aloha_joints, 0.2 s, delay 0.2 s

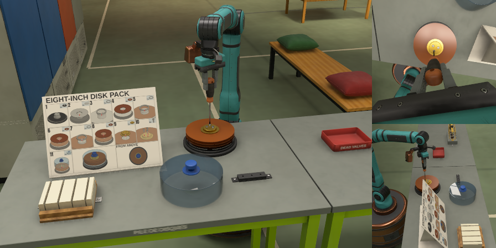R joints 4 -7 92 0 96 134, 570 -39 251, 0 -1 -100, 67 -75 0, 31. Base. Camera 1937 138 814, -87 -18 -47, -18 98 -3
[0.075, -0.129, 1.598, -0.006, 1.674, 2.338, 0.28, 0.000, 0.000, 0.000]

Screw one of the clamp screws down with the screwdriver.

[0.080, -0.126, 1.601, 0.000, 1.676, 2.910, 0.19, 0.000, 0.000, 0.000]
